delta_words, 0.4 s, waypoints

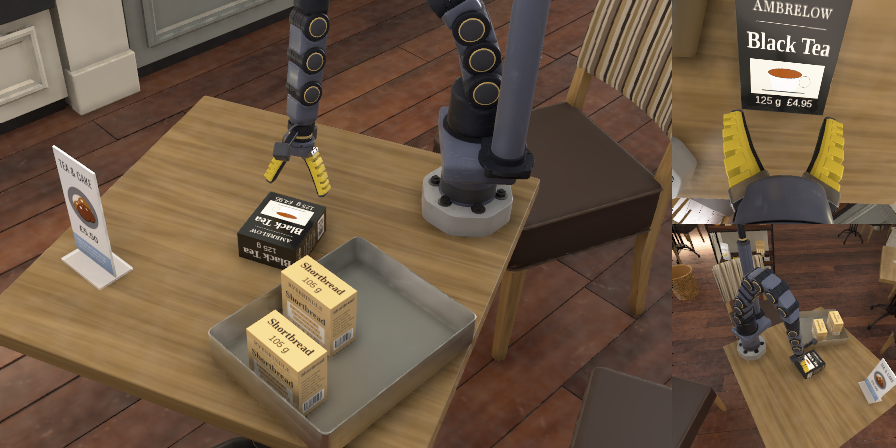R -60 936 1216, -8 98 -17, -92 0 40, 70. Camera 1776, 1 65 76, 100 -1 0

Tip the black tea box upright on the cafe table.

R down 16 tipaway 0 close 58
